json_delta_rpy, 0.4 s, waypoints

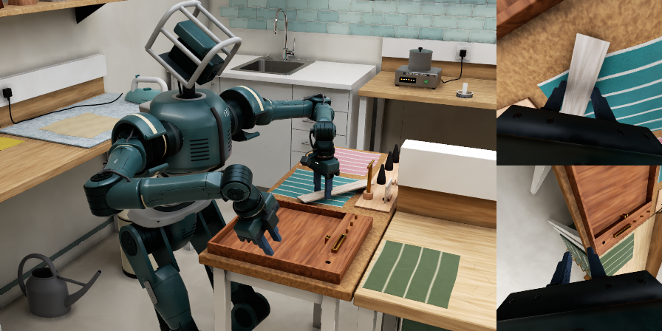R 524 -228 1009, 8 49 -87, -11 87 48, 30. L 329 290 906, 0 3 -100, -93 37 1, 47. Base. Camera 1212 -1123 1642, -60 71 -36, 76 65 0

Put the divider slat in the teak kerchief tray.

{"right": {"position": {"x": -5.5, "y": 101.4, "z": 23.0}, "rotation": {"roll": 19.7, "pitch": 1.1, "yaw": 7.6}}, "left": {"position": {"x": -21.7, "y": -50.7, "z": 61.4}, "rotation": {"roll": -2.6, "pitch": -2.6, "yaw": -5.2}, "grip": 0.34}, "base": {"forward": -0.2, "left": 0.0, "turn_left": 0.0}}
